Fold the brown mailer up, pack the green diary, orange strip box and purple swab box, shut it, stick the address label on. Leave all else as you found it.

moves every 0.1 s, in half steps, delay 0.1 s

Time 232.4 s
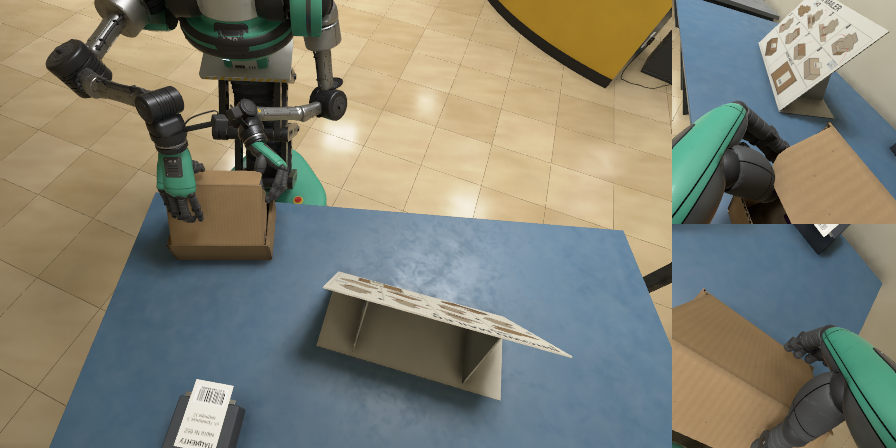C559 R428670369500595532502532405096t515488623i521605624m504606625r487606621l472604602e361635427 L464683377482552416402500520000t514462623i519448625m505448625r488455621l472451610e502693477

R501518507
R500512506
R500508504
R499504502
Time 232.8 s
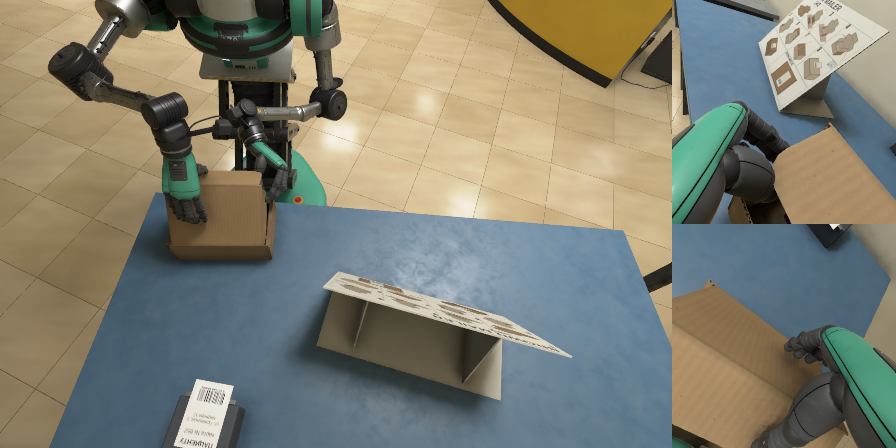C559 R428673371500594533502533406096t515488623i521605624m504606625r487606621l472604602e360636427 L464683377482552416402500520000t514462623i519448625m505448625r488455621l472451610e502693477

hold
R500502500
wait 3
Rt501501500 L500500500500500500500t500484494i501513494m500505497
hold
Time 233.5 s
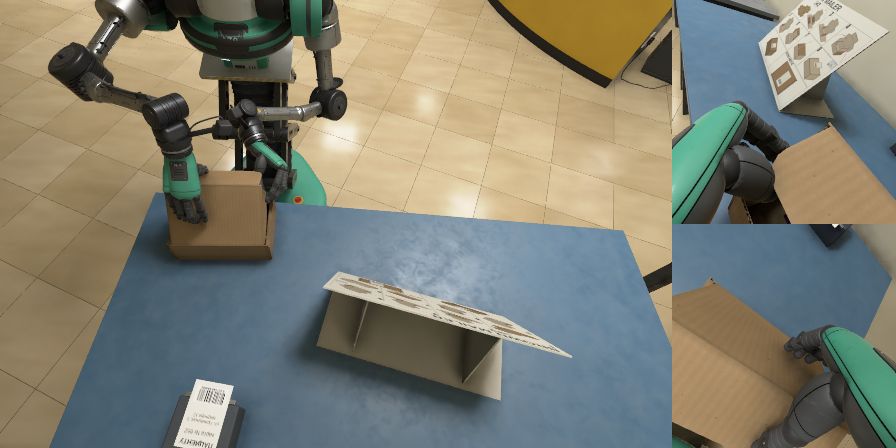C559 R429674371500594533502533406096t515487622i521605624m504606625r487606621l472604602e360636427 L464683377482552416402500520000t514462623i519448625m505448625r488455621l472451610e502693477

hold
R500500500500500500500t501502500 Li499511496
Rt501502500 L500500500500500500500
Rt501503501
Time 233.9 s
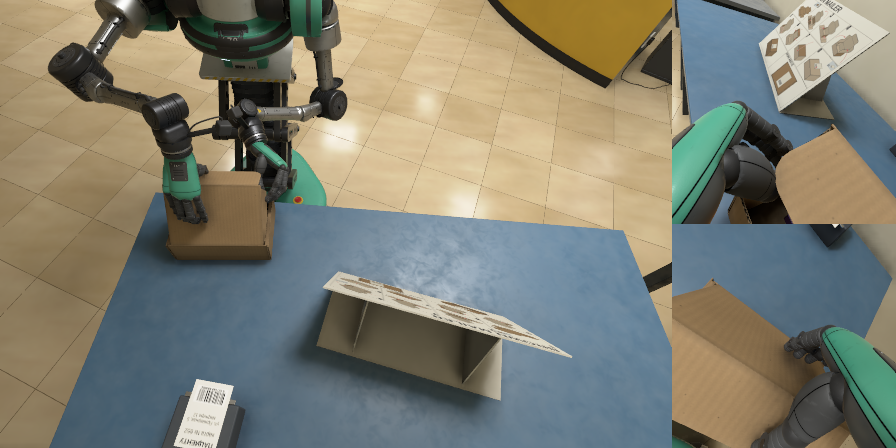C559 R429674371500594533502533406096t515488622i521605624m504606625r487606621l472604602e360636427 L464683377483551416402500520000t514461624i522448626m504448625r488455621l472451610e502693477

Rt501504501 L500500500
hold
hold
L498502499t500492497i499505498m500502499
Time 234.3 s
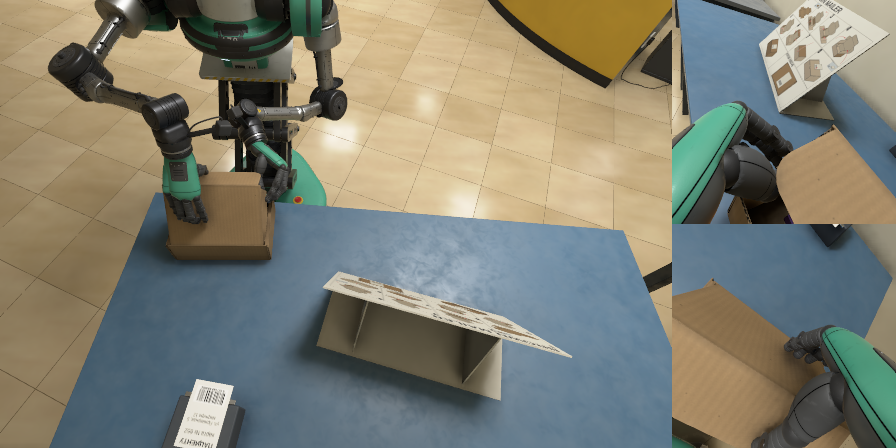C559 R429674371500594533502533406096t515490623i521605624m504606625r487606621l472604602e360636427 L464683377483551416402500520000t514462624i522448626m504448625r488455621l472451610e502693477

L496506498504502500500t499500500i500501500m500500501
L496508498t500501500i500499500m500499500r500499500l500499500
Lt499502500i500499500m500498500r500498500l500498500
Rt500502501i500498500m500498500r500496500l500497502 L499504497i500498499m500498499r500497500l500497500
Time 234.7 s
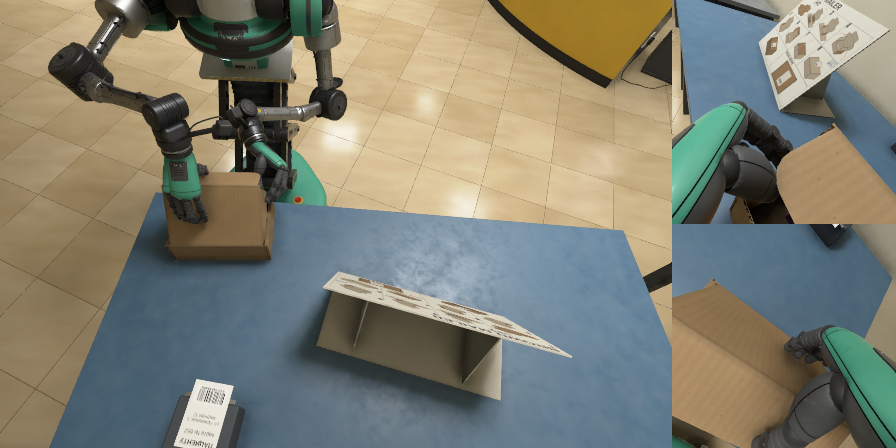C559 R429674371500594533502533406096t515491623i521605624m504606625r487606621l472604602e360636427 L464683377482553417402500521002t515463624i522446626m504447626r488455620l472450610e502693477

Ri500498501r500495500 Lt500503500i500498500m500497500r500496500l500496500
Lt500508500i500487500m500490500r500487501l500490500
Rt500503501i500497501m500497500r500497500l500497501 Lt501508500i499488499m500490500r499482502l500487500
Rt500506502i500496501m500492500r500497500 Lt501505500i499492499r500486501l500491500
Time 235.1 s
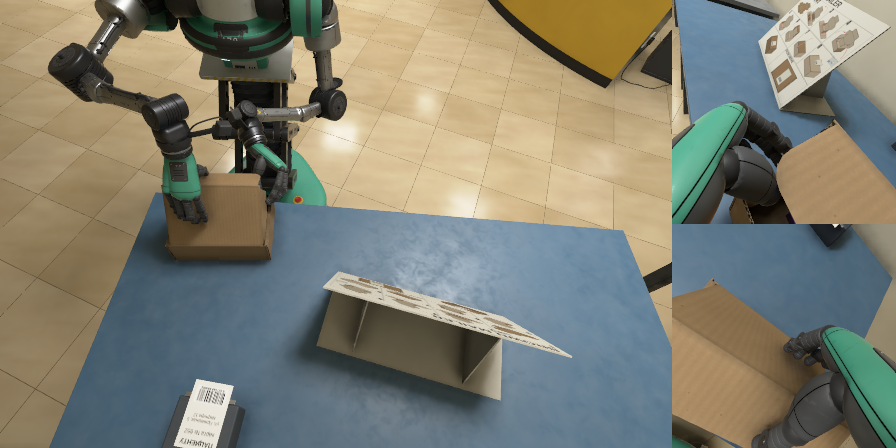C559 R429674371500594533502533406096t515492623i521604625m504605625r487602621l472601604e360636427 L463684377482553417402500521015t514469624i522438626m504440625r488445621l472442610e502693477

Rt500508502i500493501r500493500l501495502 Li500499500m500497500l500493500
Lr500498500l500496500
R499500502t500504501m500497500r500496500l500497502 Lt500500501i500501500r500499500
Rt500501500i500498500
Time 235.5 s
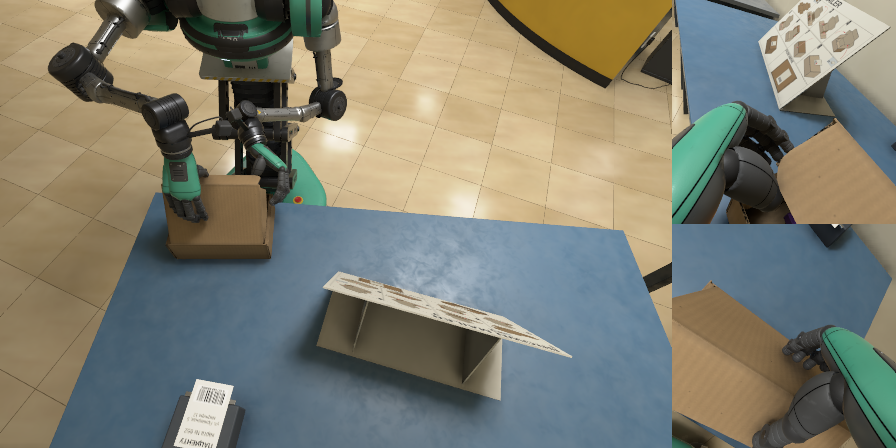C559 R429674370500594533502533406089t515495625i521599625m504599625r487595621l472596606e360636427 L464684377482553417402500521022t515472624i521434626m504435625r488435622l472434610e502693477

Ri500499500 L501500503
Rt499499500 L501500507
L501502513
L501502524
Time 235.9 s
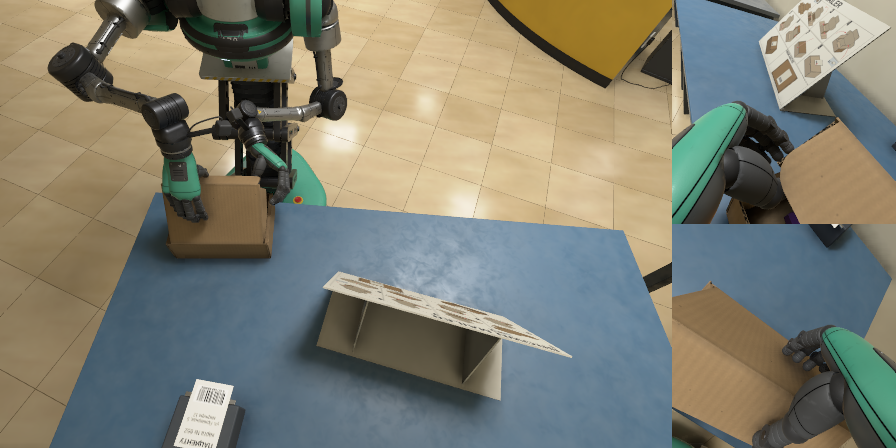C559 R428674370500594533502533406090t515494625i521599625m504599625r487594621l472595607e360636427 L464684377482553417402500521022t515472625i521435625m504435625r488434622l472433610e502694478

L502504531500502500500
L511504532501506498500
L522502531503510499500
L539502527504516500500e566488535
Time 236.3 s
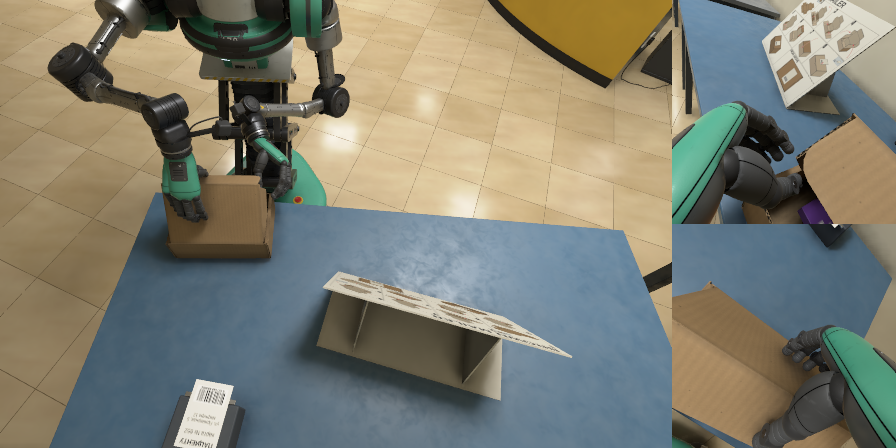C559 R428674371500594533502533406090t515494625i521599625m504599625r487594621l472595607e360636427 L465685383481553417403500523022t515472625i521435625m504435625r488434622l472433610e505694482

L555502520504524500500e590476539
Rt500499500 L563498515503530497500e605464545
L566498514505532498500e609450546
L549496511504526500500
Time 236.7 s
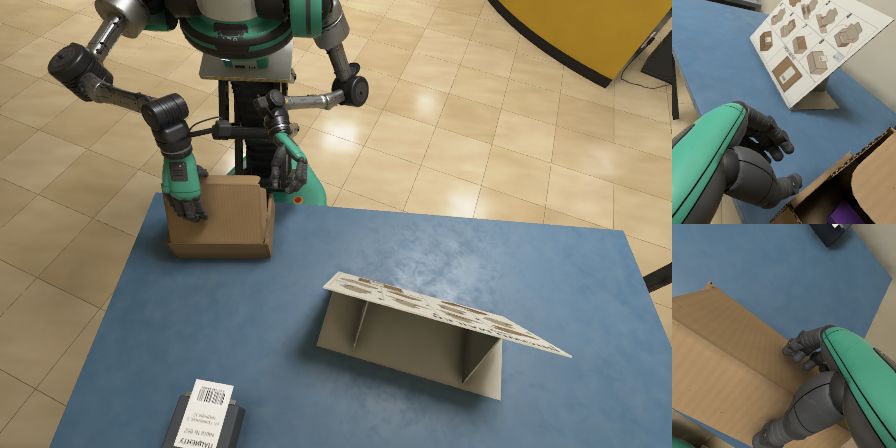C559 R428674371500594533502533406091t515493625i521599625m504599625r487594621l472595607e360636427 L476685388466556425409500541022t515472625i521435625m504435625r488434622l472433610e528686493

Rt500501500 L524496505
L506498502
hold
hold
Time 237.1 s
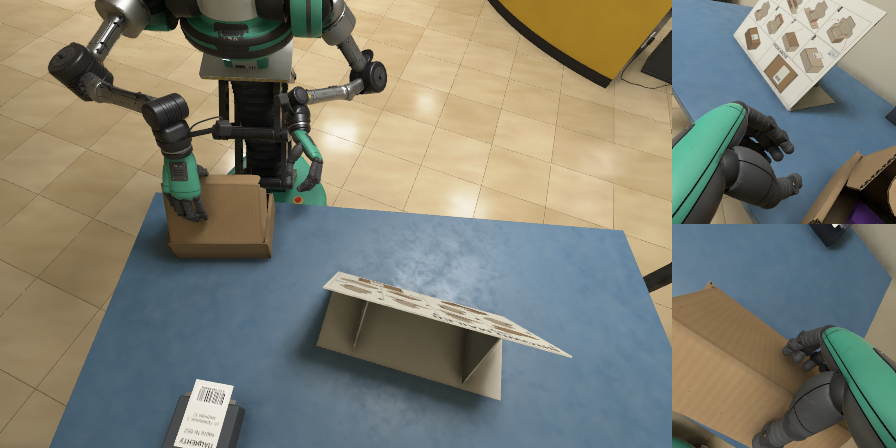C559 R428674371500594533502533406091t515493624i521599625m504599625r487594621l472595607e360636427 L481685389460557429413499549022t515472625i521435625m504435625r488434622l472433610e533683496

R501500503t500507502i499497501m500497501 L515494484503522488500
R500502504497500501500t500508502i499496501 L530488469505544478500
R500504504493500501500i500495501m500496500r500499500l500499500 L538484464505552476500e598402477
R500506504491500501500 L538482464507554477500
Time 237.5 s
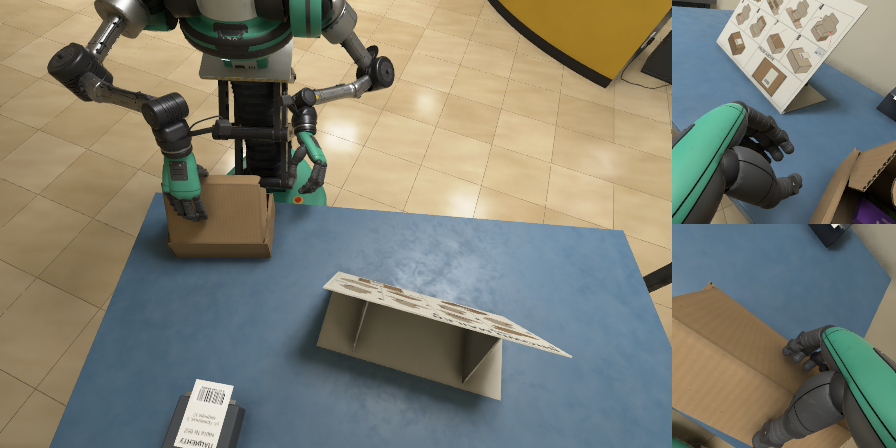C559 R428674371500595532502532405088t515495625i521599626m504598625r487594621l472595607e360636427 L483684386454562436421505562022t515472625i521435625m504435625r488434622l472433610e541677494

R500508506491500501500 L535482462508554475500
R499510508489500500500 L533480462506554474500
R499512508486500498500 L535482462506554474500
R500512506484500498500t499502500 L537480463508552475500
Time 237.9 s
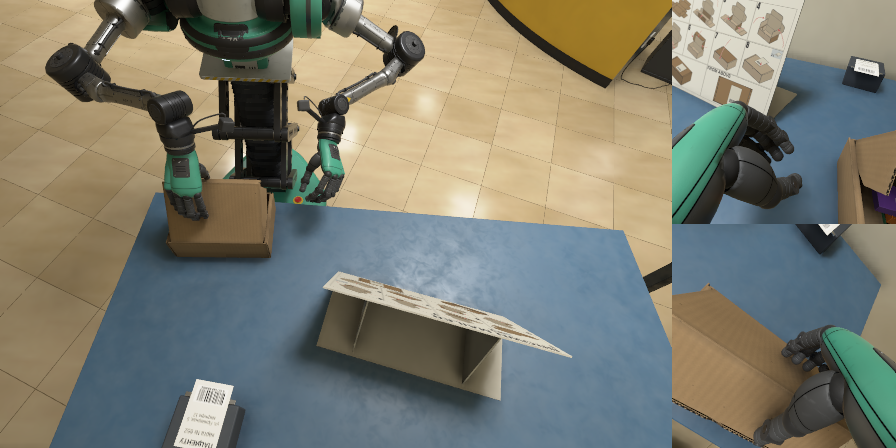C559 R429675372499597523502523403083t515498626i521596626m504596625r487593621l472594607e356638429 L491681379446575463457513590022t515472625i521435625m504435625r488434622l472433610e559649486

R500514506483500500500r500499500 L537480461507552477500
R500516506483500500500i500498500m500498500 L535480460505552476500
R500516506483500500500t500503500i500498500l500499501 L534482460505552476500
R500514504483500500500r500499501 L529484464505550476500
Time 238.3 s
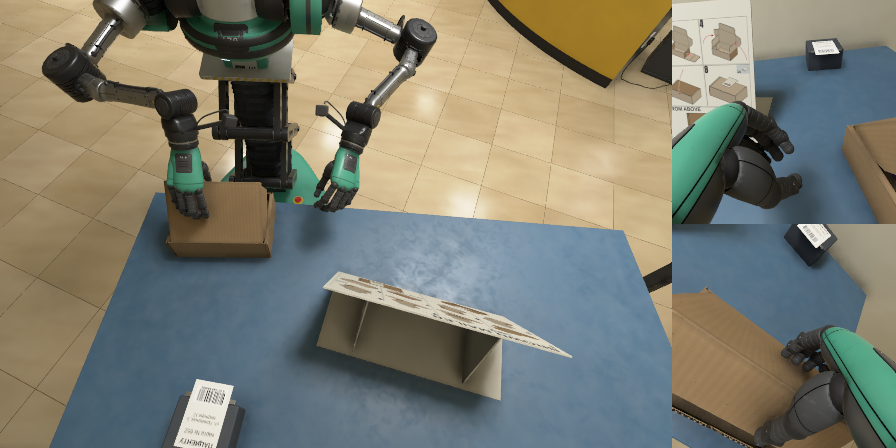C559 R429677372500599512501512401081t514498625i521595626m504595625r488593621l472594607e353640431 L498678373450585485491512599022t515472625i521435625m504435625r488434622l472433610e560644480

R498514504485500500500t501504500i500498500r500498501 L515490478503534486500
R498516504485500500500i500497500m500498500r500498500l501498501
R500516506483500500500r500498500 L502500501
R500516506483500500500t500504500i500497500m500497500r500498500l500498501
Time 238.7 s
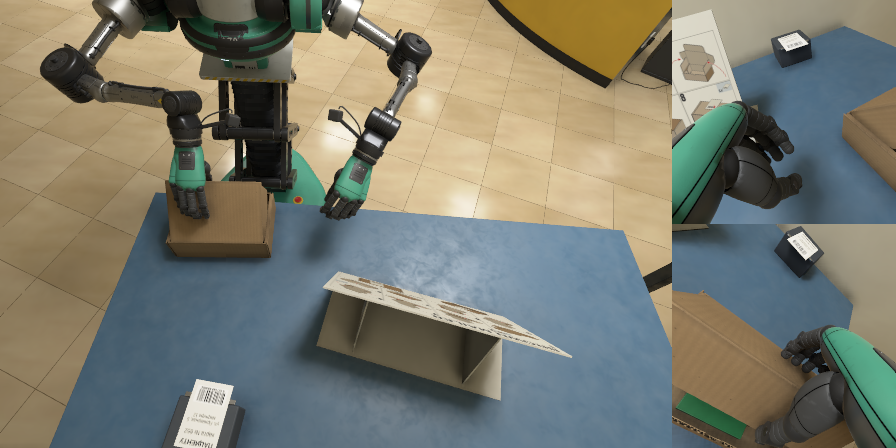C559 R429680373500600498501498400078t515500625i521593626m504593625r488591622l472592608e350643433 L502676368457590499516509598022t515472625i521435625m504435625r488434622l472433610e556647471

R500518506483500500500
R499520508483500500500t500504500i500497500r500498500
R498522510483500500500t500504500i500496500m500497500r500498500l500498501e487508510
R501522509483500500500t500504500r500498500
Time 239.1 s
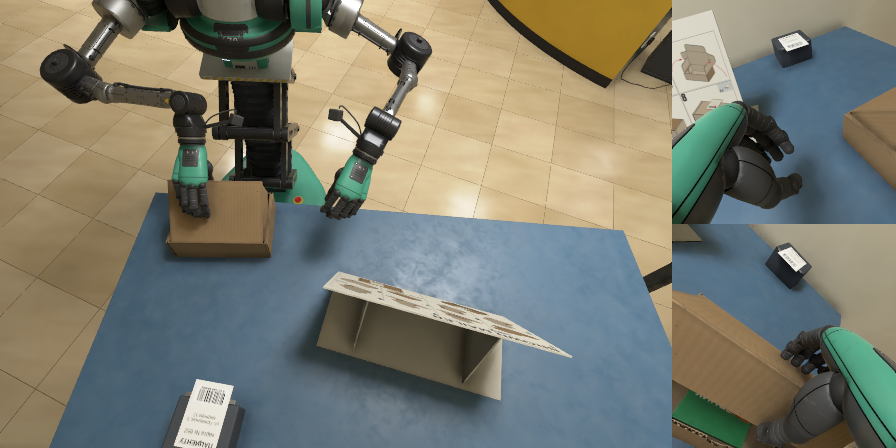C559 R428683374500599485501485401074t515502625i521592625m504591625r488589622l472591609e347645435 L502676368457590499516509598022t515472625i521435625m504435625r488434622l472433610e556647471

R499520508483500500500r500499500
R500520506485500500500m500498501
R500518504489500500500r500499500
R498518504
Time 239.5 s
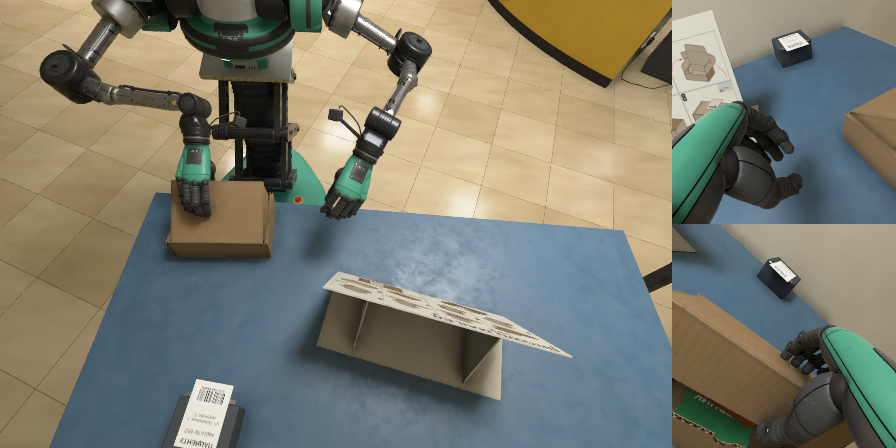C559 R429686375500596472502472404072t515503625i521591625m504590625r488588622l472589609e345647437 L502676368457590499516509598022t515472625i521435625m504435625r488434622l472433610e556647471

R499516502m500498500
R499516497506500500500
R500516496514500502500r500499500
R500516496519500501500
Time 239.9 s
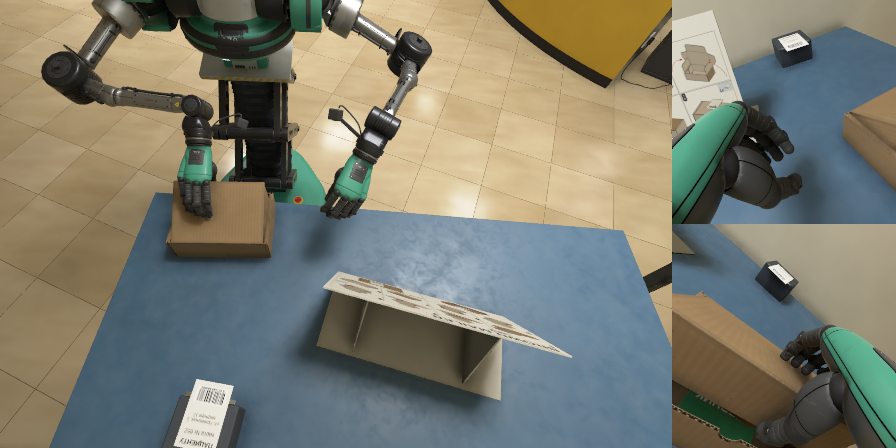C559 R429688375500596472502472404072t515503625i521590625m504591625r488587622l472589609e346648437 L502676369457590498516509598022t515472625i521435625m504435625r488434622l472433610e556647472

R500516496523500501500i500499501
R499516493524500499500r500499500
R498512495518500499500t501505501m500499501
Rt500508501i500497500m500496501l500498500
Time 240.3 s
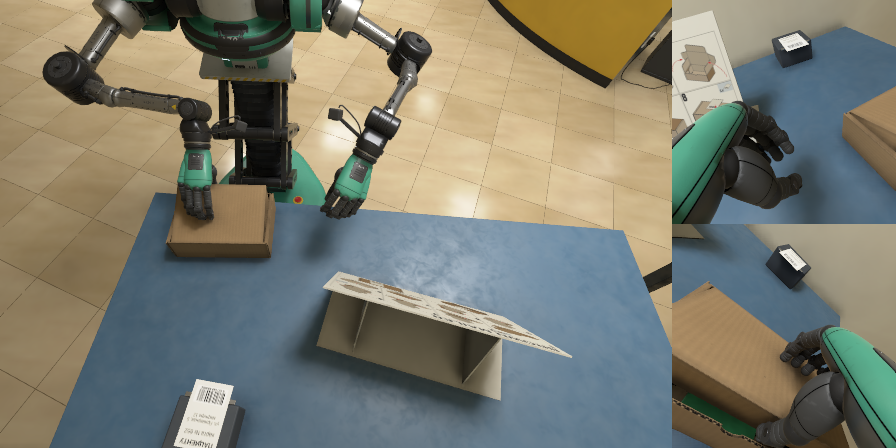C559 R429689375501599485502485401075t515502625i521590626m504592625r488587622l472589609e347647436 L502676369457590498516509598022t515472625i521435625m504435625r488434622l472433610e556647472

Rt500510501i500496500m500495501r500499500
Rt500511500i500495500
R499512497t500512500i500494500m500494500r500498500
Rt500513500m500493500 L499500497
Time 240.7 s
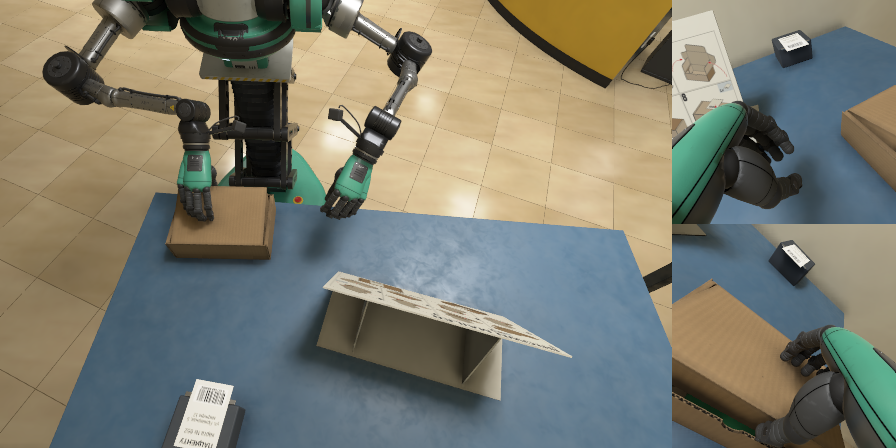C559 R429689375501599485502485401074t515503625i521590626m504593625r488586622l472587609e347647436 L502676369457590498516509598022t515472625i521435625m504435625r488434622l472433610e556647472

Rt500514500i500493500r500498500
L498502495
Rt501515500i500492501
Rt501516500m500492501
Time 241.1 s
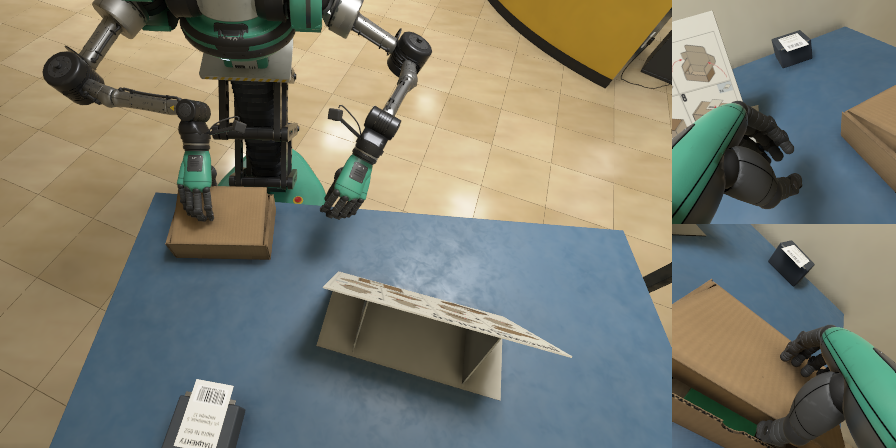C559 R429689375501599485502485401071t515504625i521590625m504592624r488585622l472587609e347647436 L502676368457590498516509598022t515472625i521435625m504435625r488434622l472433610e556648471

Rt501517499i500491500
Rt501518499i500490500
hold
Rt501518499i500489500m500491500
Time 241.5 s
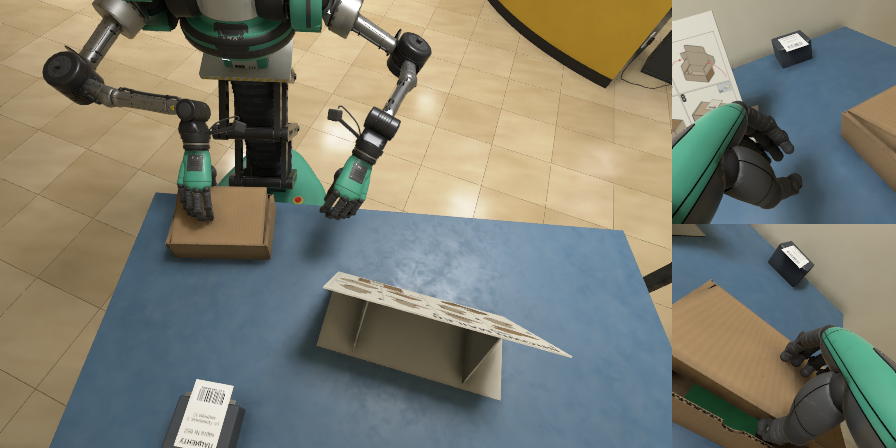C559 R429689375501599484502484401068t515508624i521590626m504593625r488585622l472587609e347647436 L502676368457590498516509598022t515472625i521435625m504435625r488434622l472433610e556648471

Rt500514500i500491500
R499510502510502502500t500510501i500494501m500494500r500501500l500502499
R500506506t500497502i500503502m500502501r500507500l500509497
R501504509513502501500t500484500i500513500m500510501r500518500l500515494
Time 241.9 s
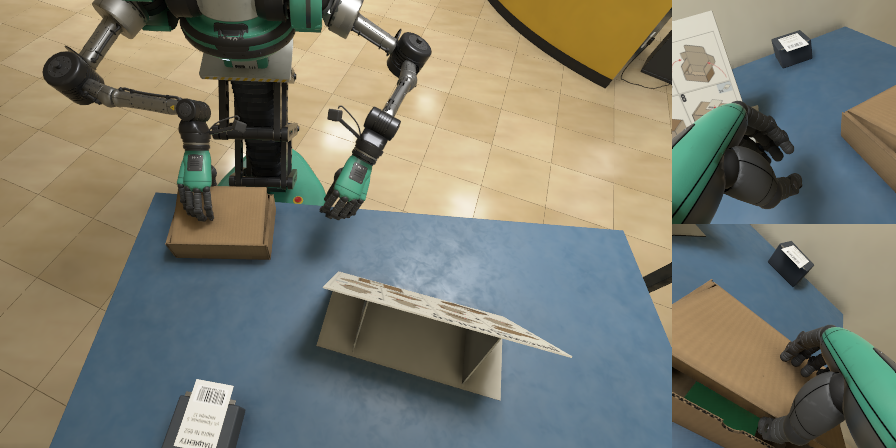C559 R429689376500599485501485401070t515507625i521591626m504594625r488586622l472588609e347647436 L502676368457590498516509598022t515472625i521435625m504435625r488434622l472433610e556648471

R501502509513502501500t501481498i500510499m500511500l500513494
R501502509511502500500t501484496i500512496m501511499l500508496
R503500510509502499500t500493498i500508497m501508499r500506500l500504498
R503504510509502499500i500508497m500502500
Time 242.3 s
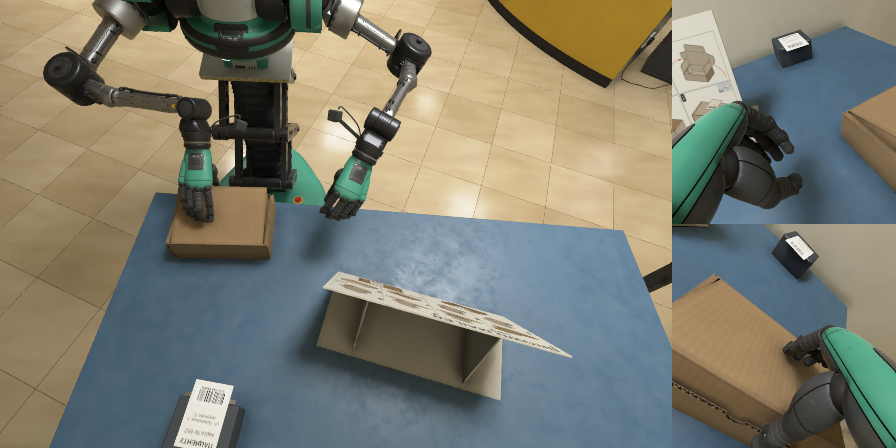C559 R429689378500600491500491400096t515488623i521603625m504607625r488603622l472604602e348647435 L502676368457590499516509598022t515472625i521435625m504435625r488434622l472433610e556648471

R501506509506500500500t500501500i501506498m500499500r500503500
R499510508506500500500m500497501e501496498
R500514506508500501500m500495501
R500514504511500500500i500499500m500493501
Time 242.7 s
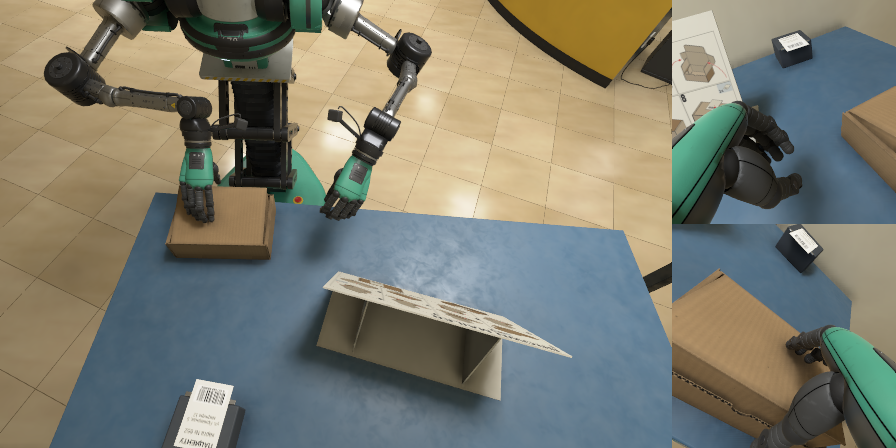C559 R429689379500600495499495400096t515488623i521610622m504612624r488607622l472605602e348647435 L502676368457590498516509598022t515472625i521435625m504435625r488434622l472433610e556648471

R498514504511500500500i500496501m500491502
R499514502511500500500i500496501m500490502
R499516502511500500500i500498501m500489502
Rm499489503
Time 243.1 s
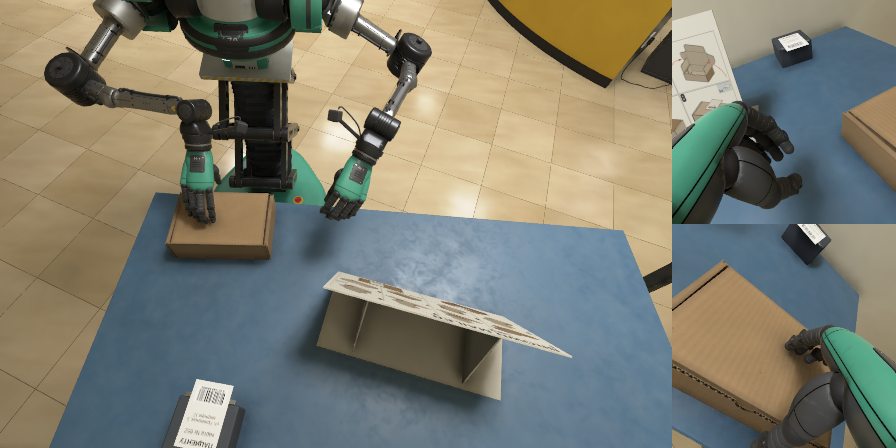C559 R429691380500600501500501400096t515488623i521606624m504611624r488607622l472605602e349647435 L502676368457590499516509598022t515472625i521435625m504435625r488434622l472433610e556648471

Rm500489503
R498510504504500500500m500489503
Rm500488502
hold
R500512504
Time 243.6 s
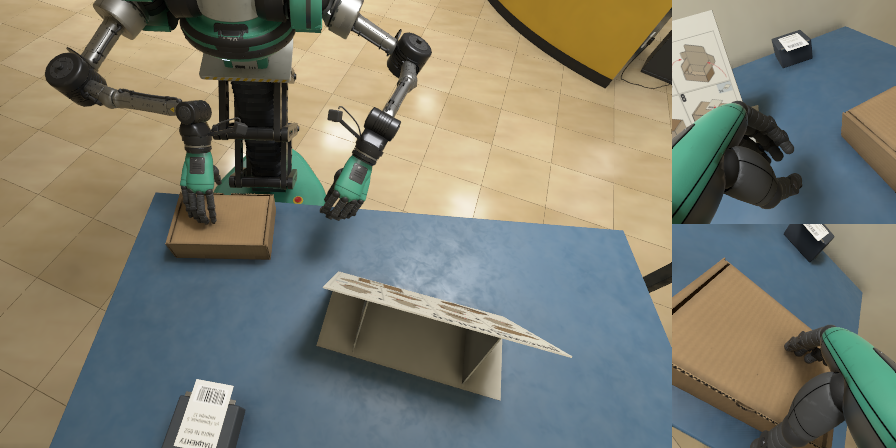C559 R429692380500600501500501400096t515488623i521606624m504608624r488607622l472605602e349647435 L502676368457590499516509598022t515472625i521435625m504435625r488434622l472433610e556648471

R500514504m500488502
Rm500487503
R498516504
Rm500487503
R498518506
Rm500487502
hold
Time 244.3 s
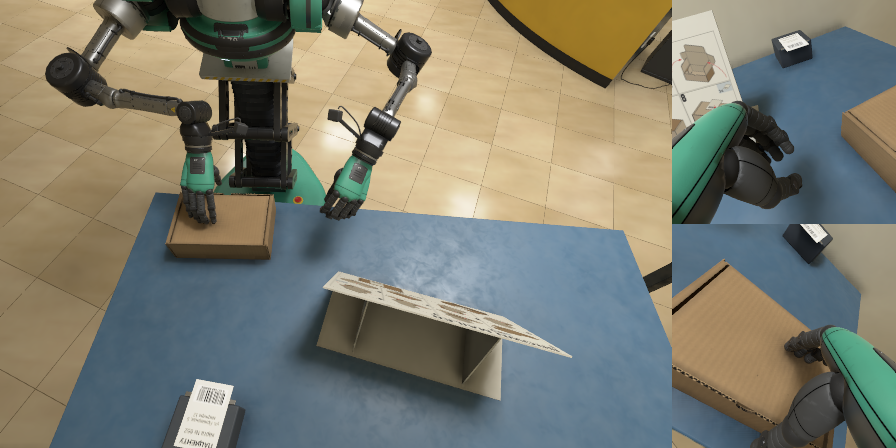C559 R429692380500600500500500400096t515488623i521606624m504608625r488607622l472605602e349647435 L502676368457590498516509598022t515472625i521435625m504435625r488434622l472433610e556648471

hold
R498494506t500510502i500498501m500490502r500497500l500499501
R493472506509498499500t500515502i500493502m500489501r500491500l500495503
R478454506508494497500t500517501i500489501m500489499r500489500l500492504
R460448508507488494500t500512500i500489500m500491499r500489500l500491504
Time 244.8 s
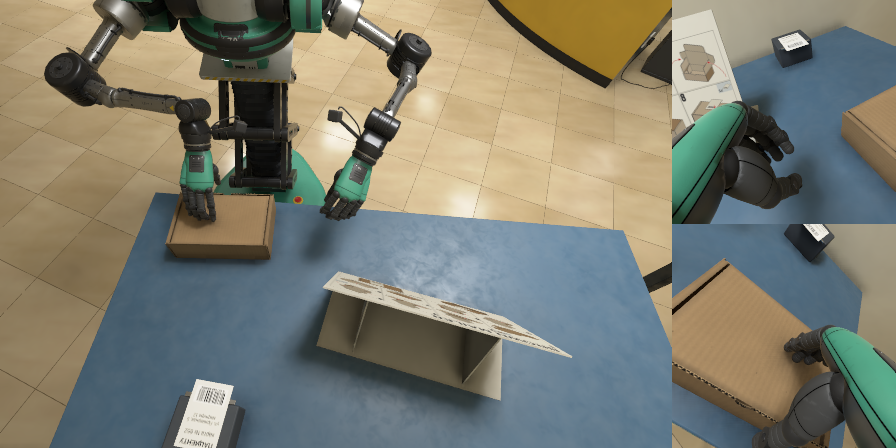C559 R428688380500600503501503400085t515499625i521601626m504597626r488600622l472602604e347645435 L502676368457590499516509598022t515472625i521435625m504435625r488434622l472433610e556648471

R439454512506482490500t500511500i500490500m500489500r500489500l500492504
R424462517506478485500i500489500m500488500r500489500l500499501e415476556
R415464517506476485500t500506500i500488500m500494500r500489500l501496502e412472568
R420464515505476487500m500495500r500495500l501491502
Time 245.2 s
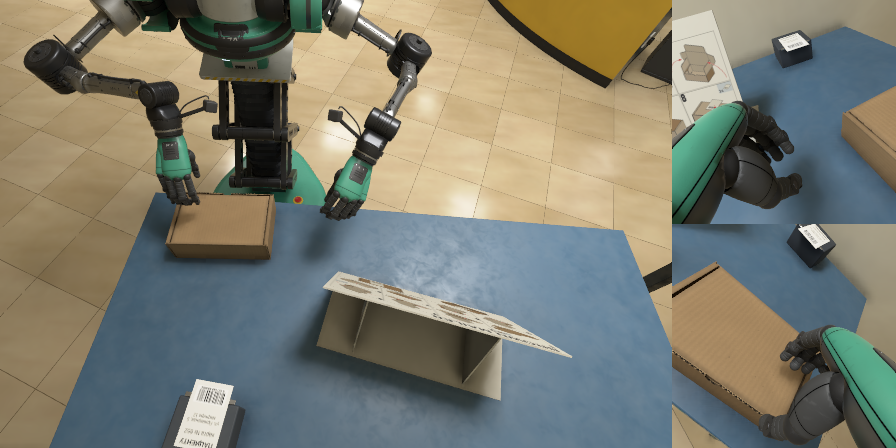C559 R417680383506600507513506401060t515511625i521588626m504585626r488588622l472594608e335642442 L502676368457590499516509598022t515472625i521435625m504435625r488434622l472433610e556648471

R451478510504486491500m500497500r500496500l500489502
Rt500505500i500498500l500492500
Rt499500500i500499500l500500499
Rl500499500
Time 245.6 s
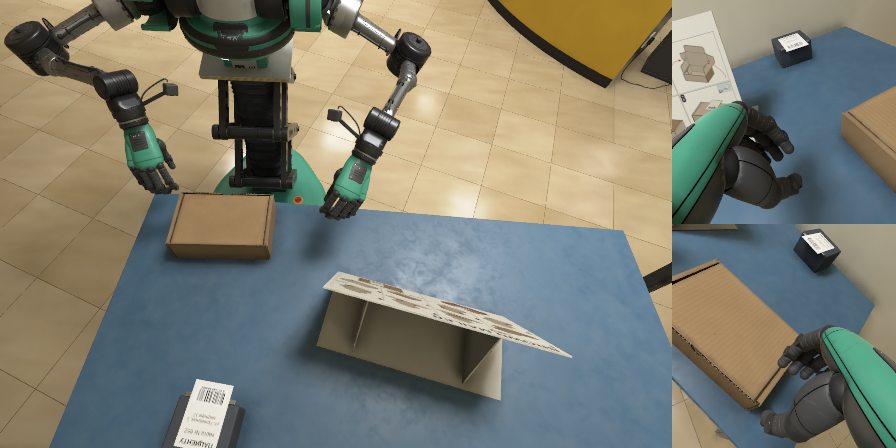C559 R407675386512599510524507403048t515516625i521579625m504580625r488581622l473582609e325639452 L502676368457590499516509598022t515472625i521435625m504435625r488434622l472433610e556647471

Rt500498500 B500500499
B501503494
B503507483
B505513470
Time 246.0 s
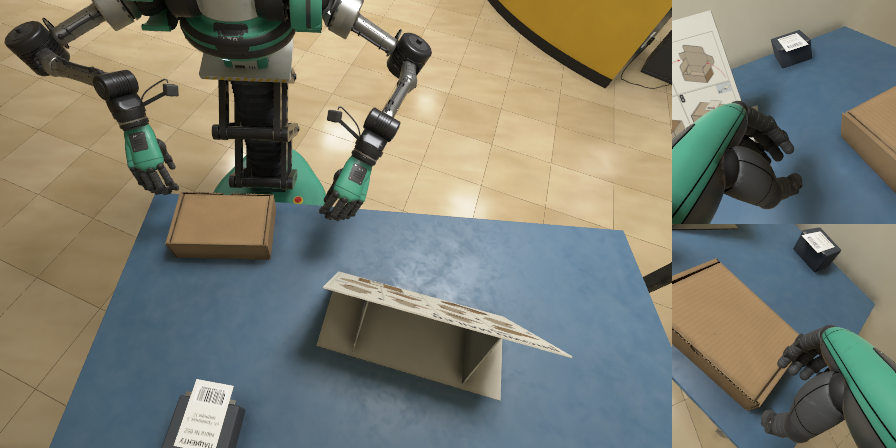C559 R405675386512599510522507403050t515515625i521579625m504580625r488580622l472582609e325639454 L500676367457590499517509598022t515472625i521435625m504435625r488434622l472433610e556647468

B507518458
B508523448
B510526439
B512529431
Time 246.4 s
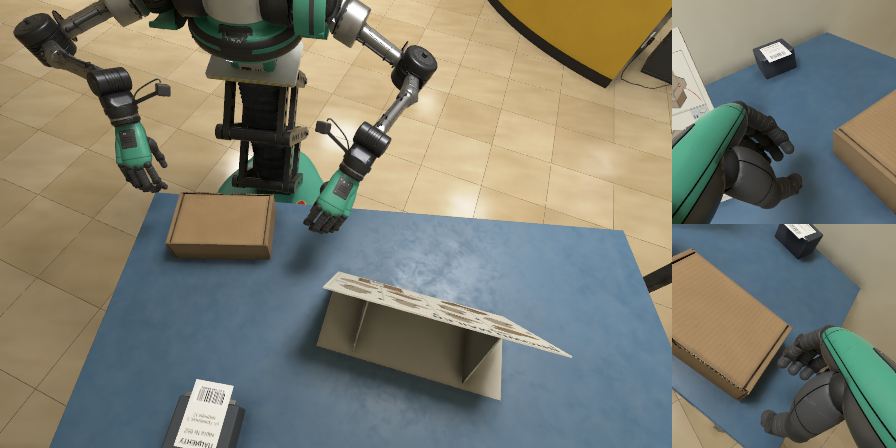C559 R399675387513599509511507401050t515515625i521579625m504580625r488580622l472582609e326639463 L491676358457590504528509596022t515472625i521435625m504435625r488434622l472433610e558647453

B513531425
B514533422
B514533422
B514533423
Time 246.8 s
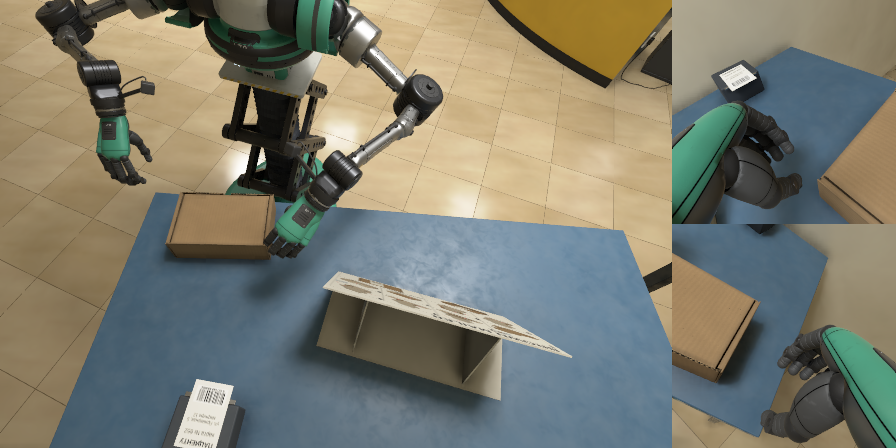C559 R385675392515599505487507401050t515515625i521579625m504580625r488580622l472582609e334639486 L467676342459590514550509586022t515472625i521435625m504435625r488434622l472433610e554647414

B513531426
B512529431
B510526439
B508522448
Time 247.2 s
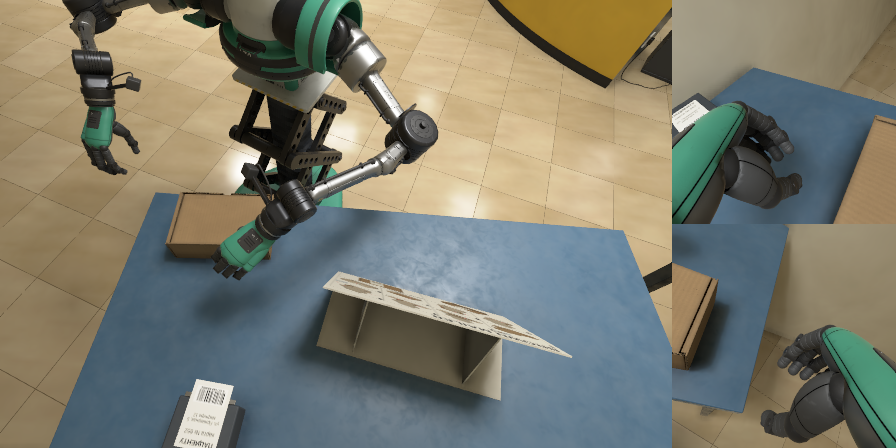C559 R375675399515599502468507405050t515515625i521579625m504580625r488580622l472582609e341639499 L447676333463590522566509575022t515472625i521435625m504435625r488434622l472433610e547648392

R499498502500498500500 B506517459
B505513471
B503508484
hold
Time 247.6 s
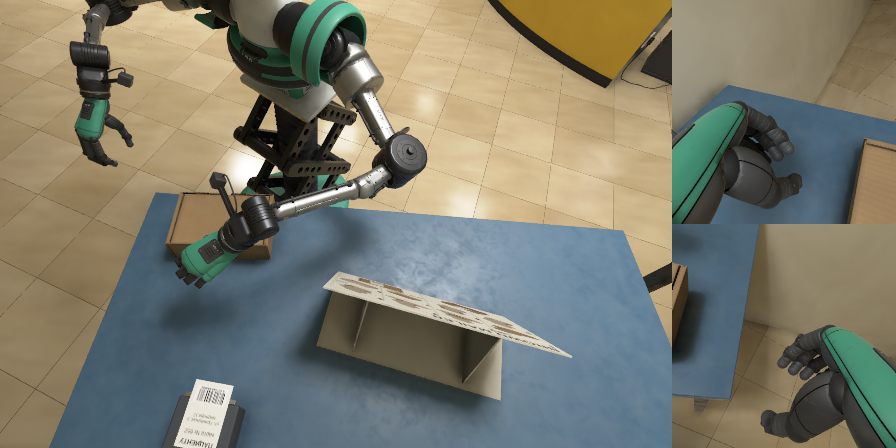C559 R369675404516599500457507410050t515515625i521579625m504580625r488580622l472582609e349639508 L431676330466590527575509565022t515472625i521435625m504435625r488434622l472433610e538647375

hold
hold
hold
hold
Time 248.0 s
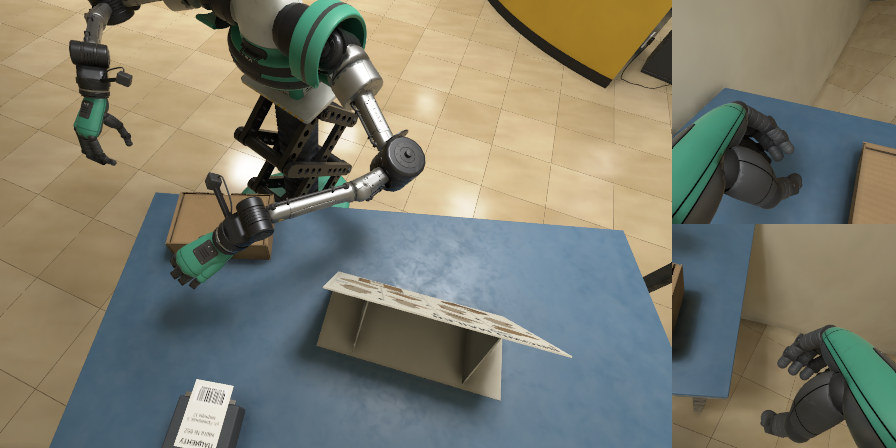C559 R369675405516599500457507410050t515515625i521579625m504580625r488580622l472582609e349639508 L431676330466590527575509565022t515472625i521435625m504435625r488434622l472433610e538647375

L509470478482490501500t500502500i500498500m500498500r500498500l500498500
L517442457462478504500
L527434448455472505500
L533448444457472506500
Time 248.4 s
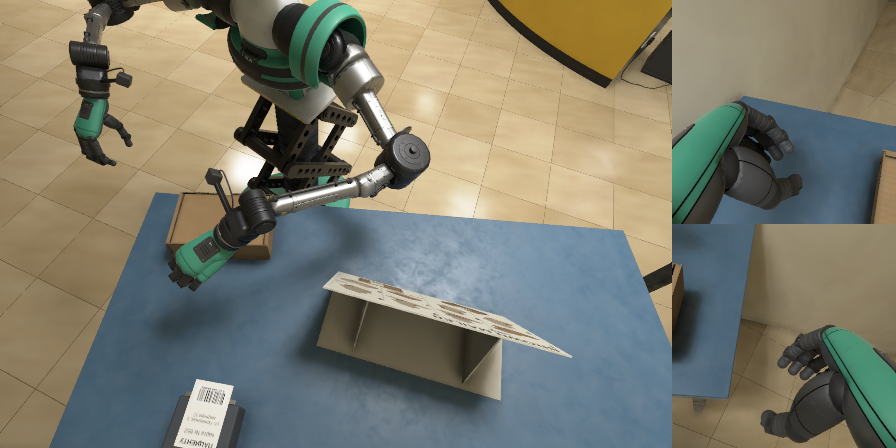C559 R369675405516599500457507410050t515515625i521579625m504580625r488580622l472582609e349639508 L433669323463592507568522570025t515473625i521433625m504433625r488433622l472431610e544642376

L543466437459468505500
L549484431460466508500
L549500433459466509500
L544512438459468509500
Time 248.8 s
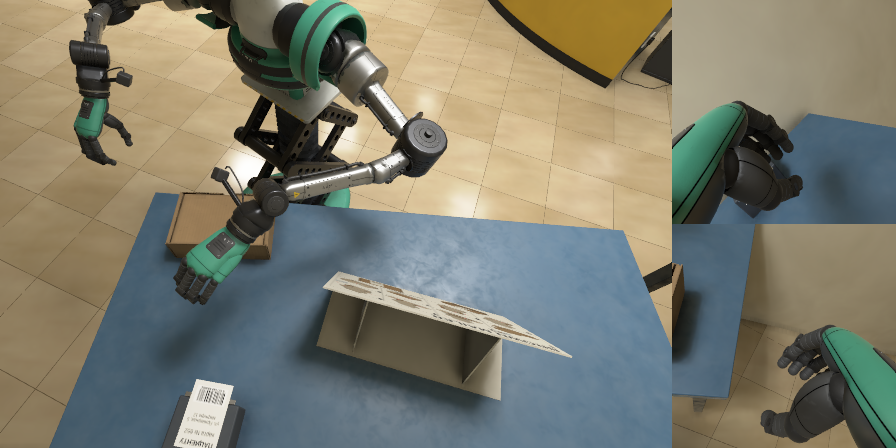C559 R369675405516599500457507410050t515515625i521579625m504580625r488580622l472582609e349639508 L443662308461587470549547573026t515474625i521433625m504433625r488432622l472431610e550638379

L533526444459468509500
L522538451459470511500
L514552456456470512500
L509560461456470512500e437646550
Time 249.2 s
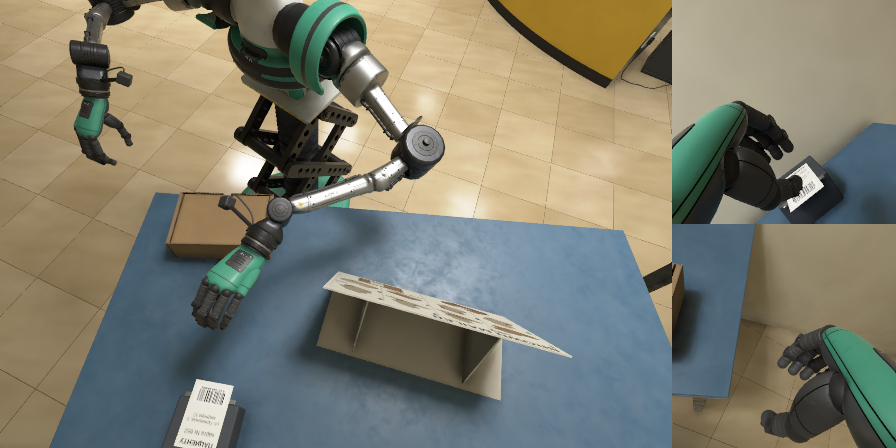C559 R369675405516599500457507410050t515515625i521579625m504580625r488580622l472582609e349639508 L449667296464570438530571564026t515474625i521433625m504433625r488432622l472431610e546656384

L506564464457472511500e421634557
L502562464459476509500e415602545
L495556459474482507500e423560519
L490542455486492503500
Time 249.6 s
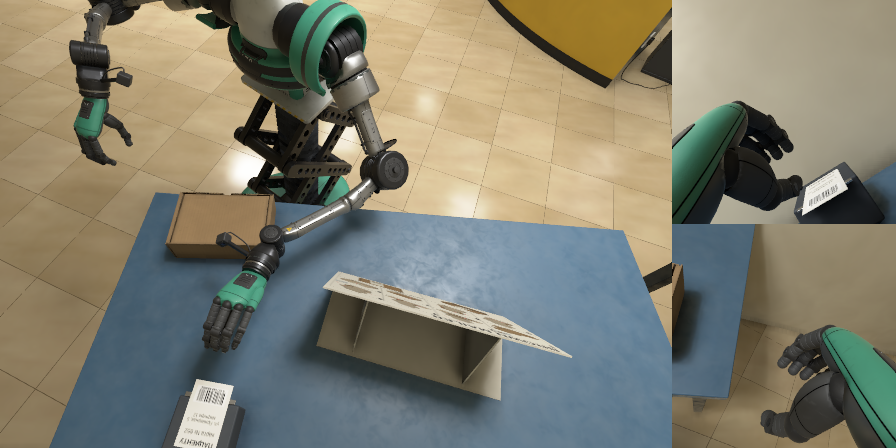C559 R369675405515599500457507410050t515515625i521579625m504580625r488580622l472582609e349639508 L450679287473546415514589544026t515474625i521433625m504433625r488432622l472431610e531677392

L492522467
hold
L500502500500498500500
hold
